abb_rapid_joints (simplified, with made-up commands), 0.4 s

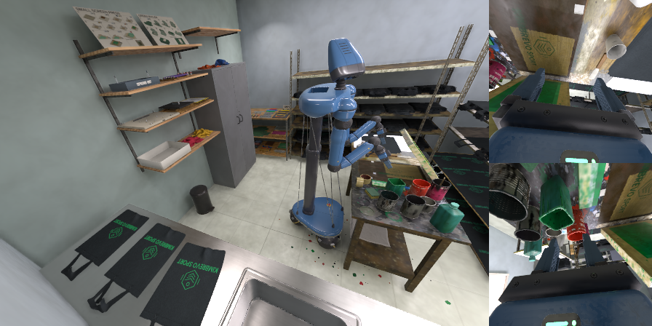R joints -28 -7 138 -16 -98 21, 437 -100 267, 59 0 -81, 0 100 1, 46. L joints 31 2 128 13 -107 -24, 453 375 248, 44 0 -90, 0 100 0, 94. Torso joints 749. Base. Camera 59 -1559 1116, -44 73 -52, 89 45 -13
T_ROB_R: MoveAbsJ [-27.7,-7.5,138.2,-15.9,-97.5,20.9], v10, fine, tool0;
T_ROB_R: g_MoveTo 46.0;
T_ROB_L: MoveAbsJ [30.6,2.4,127.6,13.4,-106.8,-24.2], v10, fine, tool0;
T_ROB_L: g_MoveTo 93.6;
Set_torso [749.1];
Set_base [0.0,0.0,0.0];

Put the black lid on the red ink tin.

T_ROB_R: MoveAbsJ [-28.5,-7.1,138.0,-16.5,-97.8,21.3], v80, fine, tool0;
T_ROB_L: MoveAbsJ [31.2,2.6,127.1,13.8,-106.7,-24.6], v80, fine, tool0;
Set_base [-1.3,-27.0,0.0];
